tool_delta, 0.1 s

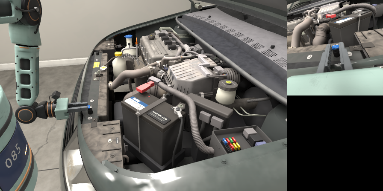R -234 481 688, 97 7 24, 24 0 -97, 18. Camera 1240, -1 53 84, 100 2 0

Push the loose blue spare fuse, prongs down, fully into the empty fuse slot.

R533506506500488500495
